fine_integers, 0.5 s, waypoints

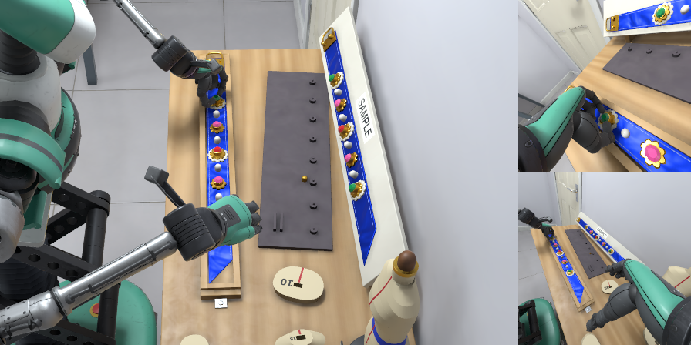R 391 -242 277, -21 37 -91, 80 60 6, 96, tips 15 -12 123, 21 106 124, 4 106 125, -13 107 122, -28 104 102. L 401 378 27, 16 -11 -98, -53 -85 0, 10, tips 18 -29 107, 18 -63 108, 6 -45 63, -10 -43 56, -22 -42 51. Base. Camera 394 -1116 1305, 6 70 -71, 100 -5 2
39120,-24173,27666,-12228,-24763,-3439,9600,1496,-1207,12305,2110,10567,12423,398,10634,12532,-1252,10670,12162,-2813,10437,10222,40134,37800,2726,29497,-8538,2881,979,1836,-2949,10675,1775,-6325,10837,613,-4531,6281,-983,-4252,5612,-2172,-4217,5087,0,0,0

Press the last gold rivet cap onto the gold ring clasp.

39118,-24170,27655,-12226,-24761,-3435,9600,1492,-1200,12307,2113,10562,12425,393,10631,12533,-1256,10666,12164,-2815,10434,10224,40126,37819,2685,29502,-8537,2875,1477,1718,-2622,10625,1755,-6752,10831,613,-4434,7214,-980,-4028,6230,-2144,-3957,5718,13,-1,-3
